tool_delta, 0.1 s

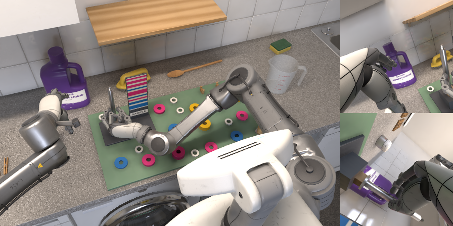R -179 896 743, -37 -1 93, -93 2 -37, 14, tips 16 36 135, 26 66 135, 7 66 135, -11 47 60. L -312 809 661, 13 91 40, 34 34 -88, 104, tips 9 10 133, 25 -112 135, 6 -113 135, -11 -113 131. Camera 1054, 2 77 64, 100 -3 0

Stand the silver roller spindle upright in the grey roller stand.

R490500472500500500513t499492499i500508500m500508500r500498504 L500500499500500500500m500500500
